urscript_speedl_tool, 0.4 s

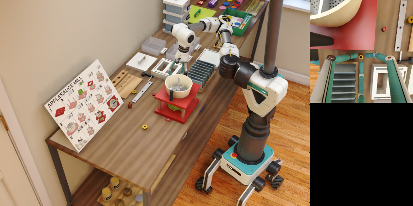R 140 1267 1535, -12 99 -10, -55 2 83, 27, tips 0 -20 199, 17 10 199, -17 10 199. Base. Camera 2119, 0 69 73, 100 0 0

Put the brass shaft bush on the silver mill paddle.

speedl(in_tool([-0.010, 0.001, 0.058, 0.00, 0.00, 0.02]), a=5)
rq_move(220)
set_thumb([0.000, 0.007, 0.000])
set_index([-0.003, -0.003, 0.000])
set_middle([0.005, -0.003, 0.000])
set_base([0.000, 0.000, 0.000])
